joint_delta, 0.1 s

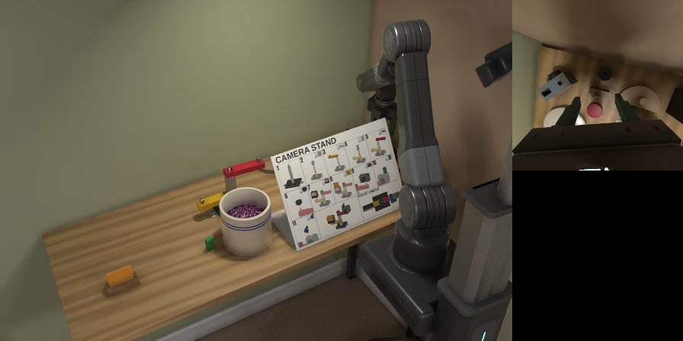R joints 15 43 83 -6 46 58, 576 -219 129, 12 -11 -99, -93 -36 -8, 63. Torso joints 515. Base. Camera -786 801 1191, 75 -29 -60, -39 -92 -5

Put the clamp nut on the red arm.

R522546491469480478500 B500500500
